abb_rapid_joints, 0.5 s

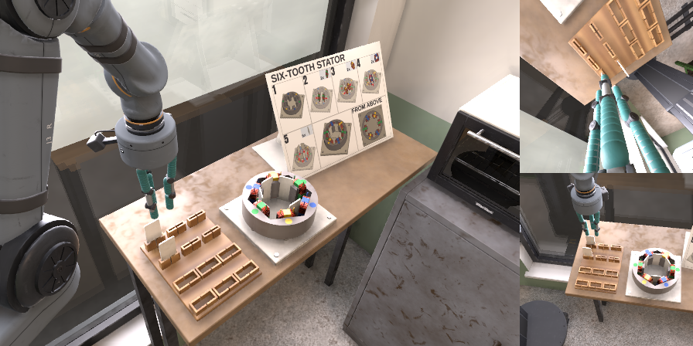R joints -7 -6 19 126 -10 42 16, 493 90 140, -1 0 -100, -22 -98 0, 27. Torso joints 916. Base. Camera 125 -336 727, 65 35 -67, 52 -85 6
MoveAbsJ [-7.5,-6.4,18.5,126.2,-10.4,41.5,15.7], vmax, fine, tool0;
g_MoveTo 27.4;
Set_torso [916.2];
Set_base [0.0,0.0,0.0];

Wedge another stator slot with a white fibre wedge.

MoveAbsJ [-9.6,-5.7,19.5,130.6,-8.4,35.1,22.7], vmax, fine, tool0;
Set_base [-0.1,-0.1,0.0];
